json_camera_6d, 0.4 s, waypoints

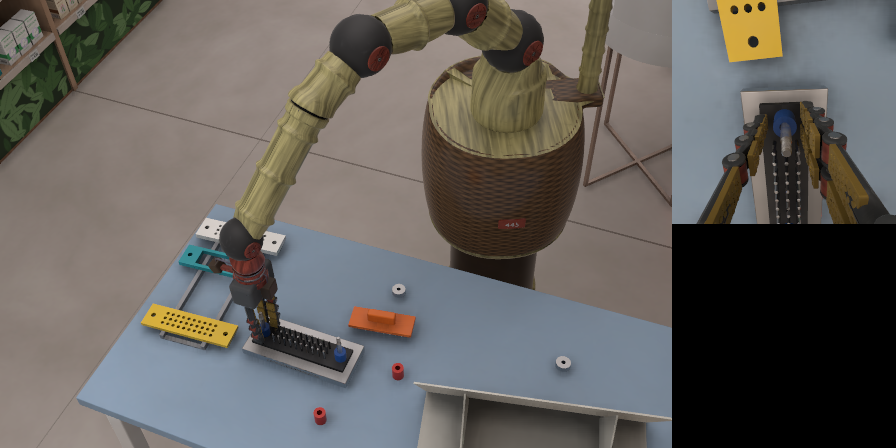R -152 216 1796, 9 68 73, 40 -69 60, 36. Base. Camera 1489, -8 -69 -72
{"arm": {"position": [-0.152, 0.216, 1.796], "rotation": [-0.911, -0.241, 0.334, 0.402, -0.693, 0.598], "gripper": 0.036}, "base": [0.000, 0.000, 0.000]}

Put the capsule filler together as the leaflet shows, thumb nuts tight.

{"arm": {"position": [-0.157, 0.175, 1.752], "rotation": [-0.912, -0.241, 0.333, 0.402, -0.691, 0.600], "gripper": 0.036}, "base": [0.000, -0.001, 0.000]}
